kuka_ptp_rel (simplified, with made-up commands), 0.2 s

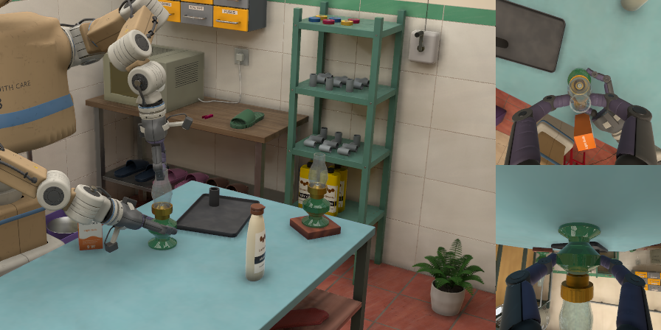R joints 75 -4 -115 46 -1 30 -14, 483 139 787, 5 88 -47, -100 6 0, 61, tips 0 -39 146, 0 38 146. L joints 120 1 -124 74 -69 28 -66, 483 147 907, 10 9 -99, 68 -73 0, 23, tips 0 22 130, 0 -17 130. Torso joints 421. Base. Camera 1715 -988 1542, -61 71 -34, 75 66 3

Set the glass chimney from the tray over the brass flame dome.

R: GRIP(46.0)
L: PTP_REL {A1 -0.49, A2 0.10, A3 0.00, A4 0.25, A5 0.26, A6 -0.57, A7 0.27}
L: GRIP(7.8)
